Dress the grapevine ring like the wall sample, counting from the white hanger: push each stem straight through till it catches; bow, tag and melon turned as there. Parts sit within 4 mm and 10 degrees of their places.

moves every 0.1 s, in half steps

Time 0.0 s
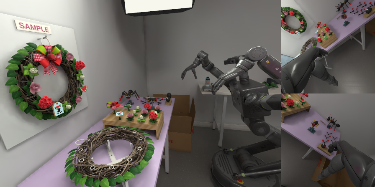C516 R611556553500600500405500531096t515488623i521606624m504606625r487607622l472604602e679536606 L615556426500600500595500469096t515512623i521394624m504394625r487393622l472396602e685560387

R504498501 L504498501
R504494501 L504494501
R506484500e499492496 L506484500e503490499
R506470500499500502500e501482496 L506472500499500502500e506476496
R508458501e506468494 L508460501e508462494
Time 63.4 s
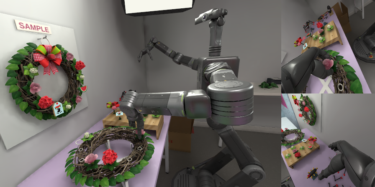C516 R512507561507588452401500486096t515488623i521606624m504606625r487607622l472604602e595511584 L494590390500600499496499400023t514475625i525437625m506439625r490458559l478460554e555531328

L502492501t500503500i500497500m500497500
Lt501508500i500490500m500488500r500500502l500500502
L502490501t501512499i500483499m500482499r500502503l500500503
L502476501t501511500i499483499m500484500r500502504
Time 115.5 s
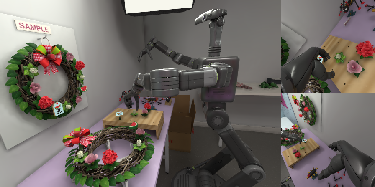C516 R512507562507588452401500486096t515488623i521606624m504606625r487607622l472604602e595511584 L483581453500600500575500433048t515485625i523422626m506422626r490460566l479461560e520523360

L499516584500518500500
L500512557500512500500
L500506525
hold
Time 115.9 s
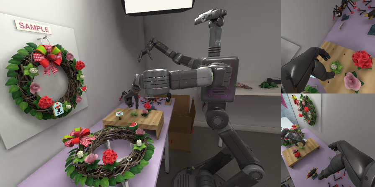C516 R512507562507588452401500486096t515488623i521606624m504606625r487607622l472604602e595511584 L482584466501600499568499427048t515485625i523422626m506422626r490460566l479461560e515524371

hold
hold
hold
hold
L503506499t500497500i500503500m500503500
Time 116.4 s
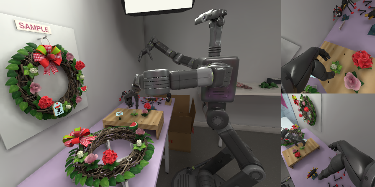C516 R512507562507588452401500486096t515488623i521606624m504606625r487607622l472604602e595511584 L482584466501600499568499427048t515485625i523422626m506422626r490460566l479461560e515524371

L503516497501500503500t500495500i500505500m500506500
L503534497t500495500i500505500
L503542497t500495500i500505500m500506500
L503540497t500495500i500505500m500506500
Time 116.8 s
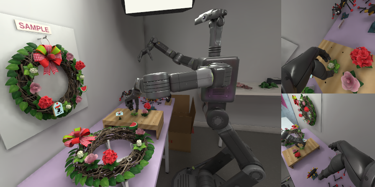C516 R512507562507588452401500486096t515488623i521606624m504606625r487607622l472604602e595511584 L483591466500600500568500427035t516479625i523429626m506429626r490460566l479461560e515527371

L503528499t499495500i500505500m500506500
L503514499t499495500i500506500m500506500
Lt500495500i500506500m500506500
Lt500495500i500506500m500506500
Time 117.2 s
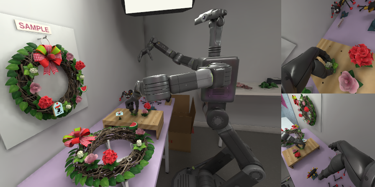C516 R512507562507588452401500486096t515488623i521606624m504606625r487607622l472604602e595511584 L483594466500600500568500427022t515473625i523436626m506437626r490460566l479461560e515530371

Lt500495500i500506500m500506500
Lt500495500i500506500m500506500
Lt500499500i500506500m500501500
Lt500495498i500502499m500503498
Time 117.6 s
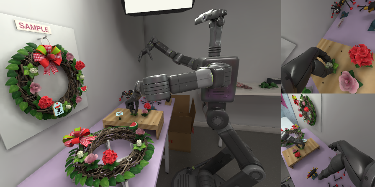C516 R512507562507588452401500486096t515488623i521606624m504606625r487607622l472604602e595511584 L483594466500600500568500427016t515471625i524441626m507441626r490460566l479461560e515530371

Lt501490497i499503498m500504497r500499498l500500498
Lt501492498i499501499m500503499r500500497
Ll501500497
Li500503499r500500497
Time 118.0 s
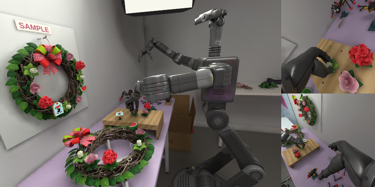C516 R512507562507588452401500486096t515488623i521606624m504606625r487607622l472604602e595511584 L483594466500600500568500427015t515470624i523440626m507440626r491460563l479461557e515530371

Lm499504498l500499498
hold
L501488498r499499498l500499498
L501472498e500482500
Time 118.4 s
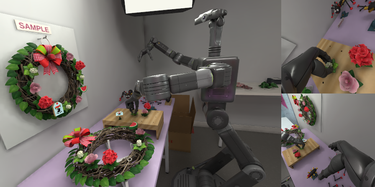C516 R512507562507588452401500486096t515488623i521606624m504606625r487607622l472604602e595511584 L483593466500600500568500427014t515470624i524441625m506441625r490459560l479460555e515529371

L501442498e501464496
L503410497
L502388494502502501500
L501380492500504500500
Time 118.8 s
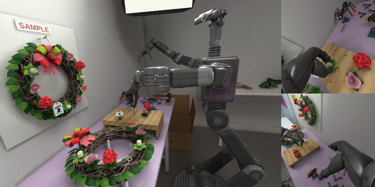C516 R513507562507588452401500486096t515488623i521606624m504606625r487607622l472604602e595511584 L483575465499600501567501426014t515470624i524441625m506441625r490459560l479460554e515522370

L494392468500504500500
L485420434500506500500e528472448
L475450401500508500500e543488422
L470472384500510500500
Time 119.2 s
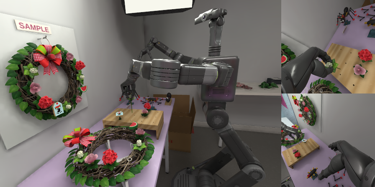C516 R512507562507588452401500486096t515488623i521606624m504606625r487607622l472604602e595511584 L479561452499600500564501423013t515469624i524441625m506441625r490459560l479460554e521515361

L470488378501510498500
L469486380501508498500
L471494380500508500500
L472496385500508500500e548510446
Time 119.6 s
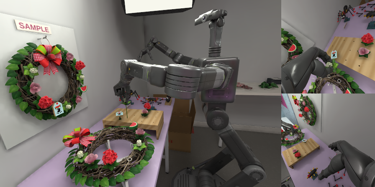C516 R512507561507588452401500486096t515488623i521606624m504606625r487607622l472604602e595512584 L474560428500600501559501420013t515469624i524441625m506442625r490459560l479460554e531520346

L476504401498506499500t500495499m500502500
L482508428
L492514461498502499500
hold
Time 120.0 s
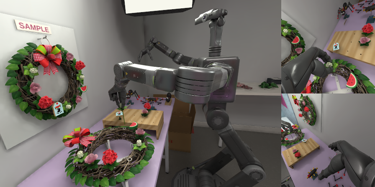C516 R512507561507588452401500486096t515488623i521606624m504606625r487607622l472604602e595511584 L470562416500600501558500418013t515469624i524441625m506441626r490459560l479460554e537521340

L501500498
hold
hold
hold
hold
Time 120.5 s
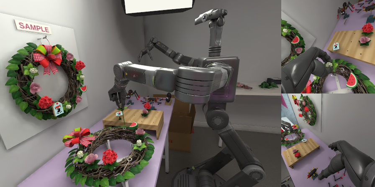C516 R512507561507588452401500486096t515488623i521606624m504606625r487607622l472604602e595511584 L470562416500600500557500418013t515469624i524441625m506441626r490459560l479460554e537521340

L497502501
L493506502
L493512502
L497516501
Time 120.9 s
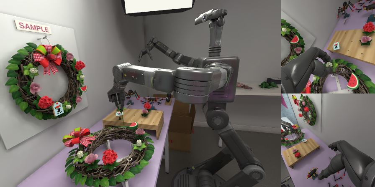C516 R512507562507588452401500486096t515488623i521606624m504606625r487607622l472604602e595511584 L469564416500600500557500418013t515469624i524441625m506441626r490459560l479460554e536522341

L502524501
L504532499
L505544497
L507554498
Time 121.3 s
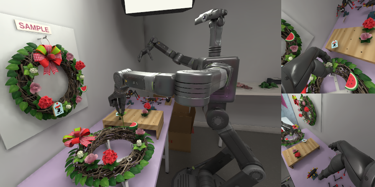C516 R512507561507588452401500486096t515488623i521606624m504606625r487607622l472604602e595511584 L469570416500600500557500418013t515469624i524441625m506441626r490459560l479460554e537524341

L506562500
L506566500501500503500
L506562500
L504552499
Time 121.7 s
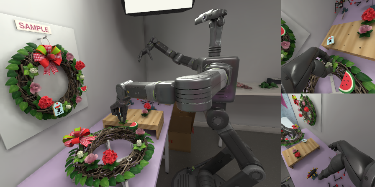C516 R512507562507588452401500486096t515488623i521606624m504606625r487607622l472604602e595511584 L470583416500600500557501418012t515469624i524441625m506441626r490459560l479460554e537527340

L504538499500500500500
L502530501
L502522501
L502516501e497500503
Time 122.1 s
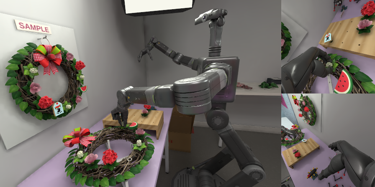C516 R512507562507588452401500486096t515488623i521606624m504606625r487607622l472604602e595511584 L470590416500600500557501418012t515469624i524441625m506442626r490459560l479460554e536529341

L503510499e497498503
L503510499e497498503
L503512499t500494498i499503499m500502498r500499499
L501514498l500500499
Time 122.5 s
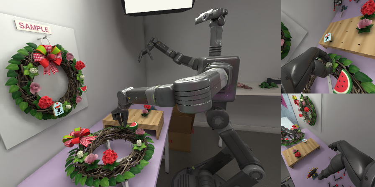C516 R513507562507588452401500486096t515488623i521606624m504606625r487607622l472604602e595511584 L470590416499600501558501418012t515469624i524442625m506443625r490459559l479460554e536529341

Lt501493498r500499498
L501510498m500502500l500499499
L501504498l500499499
L501498498
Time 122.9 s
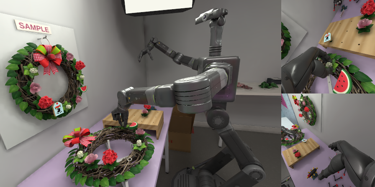C516 R513507562507588452401500486096t515488623i521606624m504606625r487607622l472604602e595511584 L470590416499600500558501418012t515469624i524442625m506442625r490458558l478459553e536529341

L501496498
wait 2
Lt500495499m500502499
Lt500498500i500501500m500501500
L500496500t500501500i500499500m500499500
Lt500501500i500499500
Lt500502500i500498500m500498500
L503496499t500502500i500497500m500497500
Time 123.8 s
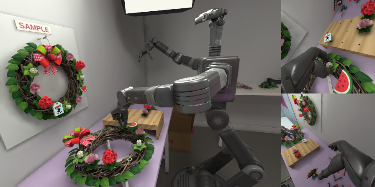C516 R512507562507588452401500486096t515488623i521606624m504606625r487607622l472604602e595511584 L470590416500600500558501418015t515471624i524440625m506441625r490458558l478459553e536529341

Lt500506500i500493500m500492500r500500501l500501501
Lt500511500i500488500m500486500r500501504l500500502
Lt500515500i500484500m500483500r500501505l501502505
Lt500517500i500482500m500482500r500500504l501501504
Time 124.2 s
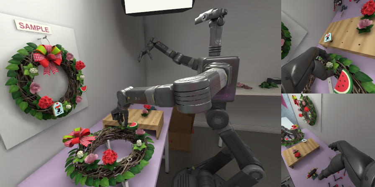C516 R512507561507588452401500486096t515488623i521606624m504606625r487607622l472604602e595511584 L470590416500600500557501418040t515482624i524427625m506427626r490459561l478460555e536529341

Lt500514500i500485500m500485500r500500502l500500502
Lt500508500r500500502l500500502
Lt500503500i500496500
Lr500500502
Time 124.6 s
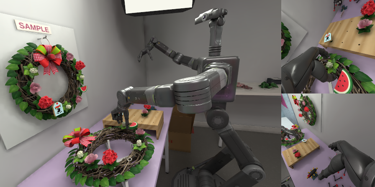C516 R512507561507588452401500486096t515488623i521606624m504606625r487607622l472604602e595511584 L470590416500600500557501418068t515495624i524413625m506412626r490459564l478460559e537529341

Lr500501501
Lr500501501l501500501
L502494501
L502480501
L505464504
L516442516
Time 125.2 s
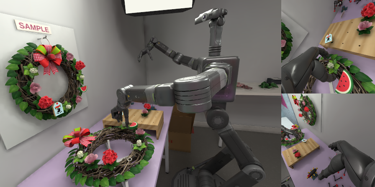C516 R512507561507588452401500486096t515488623i521606624m504606625r487607622l472604602e595511584 L470588416500600501557501418068t515495624i524412625m506412626r490460566l479461560e537528340

L529432533
L545444560
L560470579e478484520
L568490591e469488528
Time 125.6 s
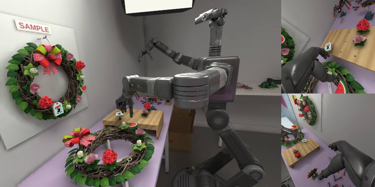C516 R513507561507588452401500486096t515488623i521606624m504606625r487607622l472604602e595511584 L478577427500600500558501418068t515495624i524412625m506412626r490460566l479461560e535525342

L570498593e466490537
L572504592e460496543
L570502591e457494551
L569502589e456494555
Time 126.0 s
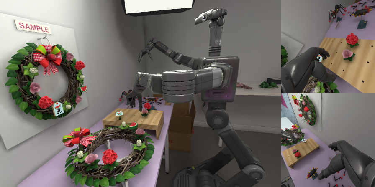C516 R512507562507588452401500486096t515488623i521606624m504606625r487607622l472604602e595511584 L489577443499600500557500418068t515495624i524412625m506412626r490460566l479461560e528523350

L565504583e456496561
L550504564e466500550
L535506541e477502537
L517504518
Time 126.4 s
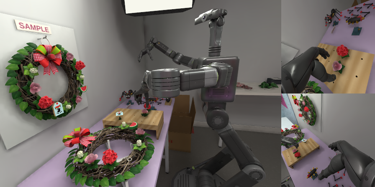C516 R512507562507588452401500486096t515488623i521606624m504606625r487607622l472604602e595511584 L500578458499600500558500418068t515495624i524412625m506412626r490460566l479461560e521523360

hold
hold
L501498496
hold
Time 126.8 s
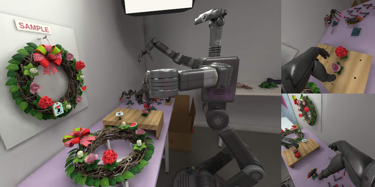C516 R512507562507588452401500486096t515488623i521606624m504606625r487607622l472604602e595511584 L501579460500600500558501418068t515495624i524412625m506412626r490460566l479461560e520523361

hold
L503512499t500497500i500503500m500503500
L503528499t500495500i500505500m500505500
L503552499498500499500i500505500m500505500
L501564498t500496500i500505500m500505500
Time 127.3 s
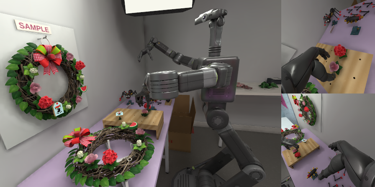C516 R513507562507588452401500486096t515488623i521606624m504606625r487607622l472604602e595511584 L501584460500600500558500418060t515491624i524417625m506416626r490460566l479461560e520526361

L501562498t500496500i500505500m500505500
L501544498t500496500i500505500m500505500
L503520499t500496500i500505500m500505500
Lt500496500i500505500m500505500
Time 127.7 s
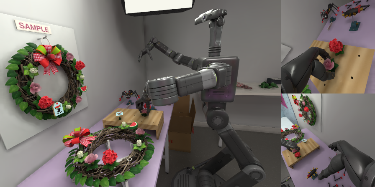C516 R512507562507588452401500486096t515488623i521606624m504606625r487607622l472604602e595511584 L501593460500600500558500418051t515487624i524422625m506422626r490460566l479461560e519531362

Lt500496500i500505500m500505500
Lt500496500i500505500m500506500
Lt500496500i500505500m500506500
Lt500495500i500505500m500506500
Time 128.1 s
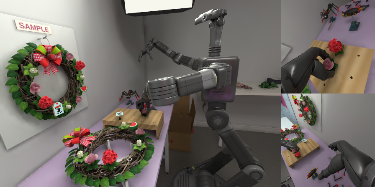C516 R513507562507588452401500486096t515488623i521606624m504606625r487607622l472604602e595511584 L502594460500600500557500418038t515482624i524429625m506430626r490460566l479461560e519531362

Lt500495500i500505500m500506500
Lt499495500i500505500m500506500
Lt499495500i500505500m500506500
Lt500498500i500503500m500506500
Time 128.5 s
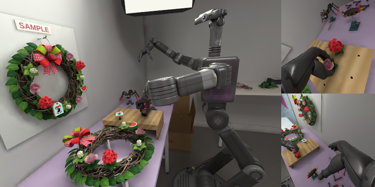C516 R512507562507588452401500486096t515488623i521606624m504606625r487607622l472604602e595511584 L501594460500600500558500418026t515477625i524435626m506437626r490460566l479461560e519531362

L501498498t501500500i500500499m500506500
Lm500506500
Lm500506500
Li500499501m500506500
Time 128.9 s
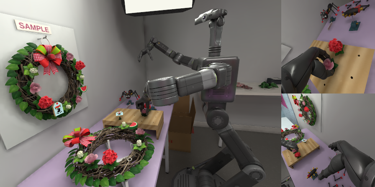C516 R512507562507588452401500486096t515488623i521606624m504606625r487607622l472604602e595511584 L501594460500600500558500418024t515477625i524434625m506444626r490460566l479461560e519531362

Lt500495499m500501499
L503490499t500492499i499501500m500501498r500500498l500500498
L503474499t500491499i499503499m500502498r500500497
L501446498t499494499r500500497l500500497e501470496
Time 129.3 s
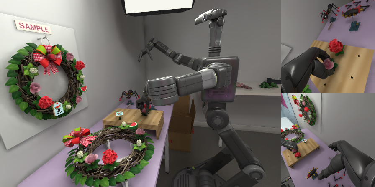C516 R512507562507588452401500486096t515488623i521606624m504606625r487607622l472604602e595511584 L501592460500600499558500418020t516475624i523434625m506445625r490460564l479460558e519530362

L501416498r500500497e503452492
Re500502500 L501392498m500504498r500499498l500499498e506442494
L501384496e508442496
L482394483
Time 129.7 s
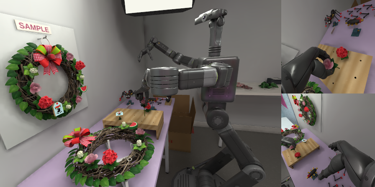C516 R512507562507588452401500486096t515488623i521606624m504606625r487607622l472604602e595512584 L501573460500600500558500418019t515474624i523435625m506445625r490459561l478460556e520520361

L454418461
L427444441
L414472431
L407486426
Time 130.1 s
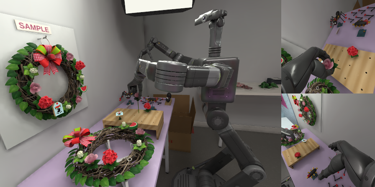C516 R513507562507588452401500486096t515488623i521606624m504606625r487607622l472604602e594512584 L492562452500600500557500418018t515473624i523435625m506446625r490459561l478459555e525517355

L407494426
L408494429t501496499r500499499l500500499e513504481
L408494429t501495499
L410494429i500502500r500499498
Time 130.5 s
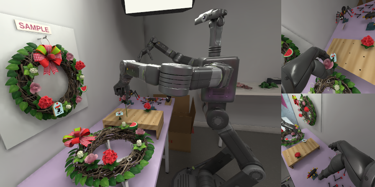C516 R512507561507588452401500486096t515488623i521606624m504606625r487607622l472604602e595511584 L471560436500600500557500418017t516473624i523435625m506446625r490458561l478459555e527519351

L411496427500500500500l501500499
L408494429m500504499
L408494429
L410496429
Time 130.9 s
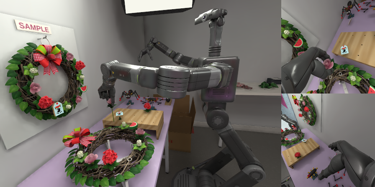C516 R512507562507588452401500486096t515488623i521606624m504606625r487607622l472604602e595512584 L455560423501600500557500418017t516473624i523436625m507446625r490458559l479459554e525521353

L411498432
L425506441e476502538
L446512459e480498533
L472512476e490504518
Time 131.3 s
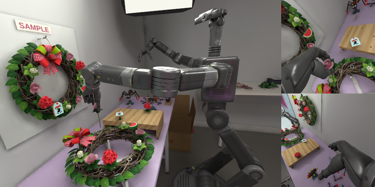C516 R512507561507588452401500486096t515488623i521606624m504606625r487607622l472604602e595512584 L438561410501600500557500418016t516473624i523436625m507446625r490458559l479459554e520521360

Lt499497500i500500499m499503499e495506509
L499498496m499502499
Lr500500501
Lt501496500i500501501m500503499l500500501
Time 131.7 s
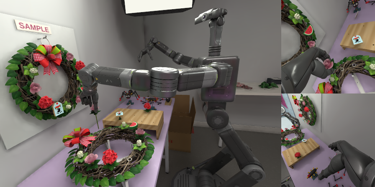C516 R513507561507588452401500486096t515488623i521606624m504606625r487607622l472604602e595511584 L436562409500600500557500418017t515472624i523436624m506446625r490458559l479459554e520522361

L502498501
L502506501
L502516501
L502528501
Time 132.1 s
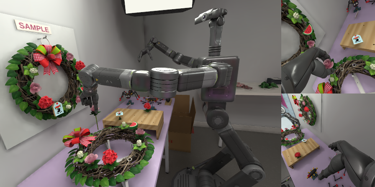C516 R512507562507588452401500486096t515488623i521606624m504606625r487607622l472604602e595511584 L436564409500600500557500418017t516472625i524436626m506446626r490458560l479459555e520523361

L503536499
L503546499
L503556499
L504564501e501522498
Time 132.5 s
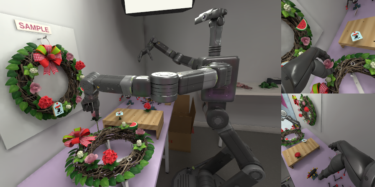C516 R512507561507588452401500486096t515488623i521606624m504606625r487607622l472604602e595511584 L436573409500600500557500418016t516472625i524436626m506446626r490458560l479459555e520527361

L504566501
L504560501
L504548501
L504540501
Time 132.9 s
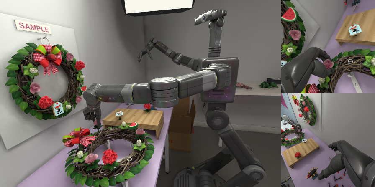C516 R512507561507588452401500486096t515488623i521606624m504606625r487607622l472604602e595512584 L436585409500600500557500418016t516472625i524436626m506446626r490458560l479459555e520532360

L503532499t499496499i500502499r500501500
L500520500
L503516499
L502510501
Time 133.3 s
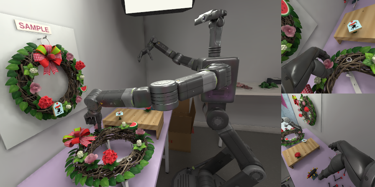C516 R512507561507588452401500486096t515488623i521606624m504606625r487607622l472604602e595512584 L436590409500600500558500418015t515472624i524437625m506447625r490459560l479459555e520534361

L503510499
L503512499
L503514499
L503514499t500495499i499502499r499499499l500500499
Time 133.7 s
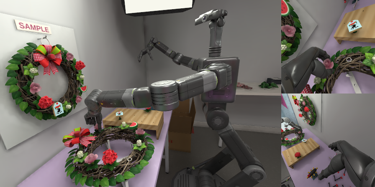C516 R513507562507588452401500486096t515488623i521606624m504606625r487607622l472604602e595512584 L436590409500600500558500418016t515472624i524436625m506447625r490459560l479459555e520534361

hold
L503506499
L503498499
hold
